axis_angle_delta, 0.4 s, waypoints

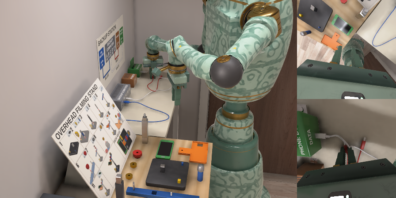R 298 -475 13, 0 -10 -99, -100 9 -1, 9. L 337 177 207, 0 0 -100, 0 -100 0, 28. Base. Camera 656 1329 846, -16 -87 -47, -98 19 -1

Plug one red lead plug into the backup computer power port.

right position: 0.2 0.1 0.1; rotation: -0.82 -0.19 0.54 0.2; gripper: 0.0
left position: 0.0 0.0 0.0
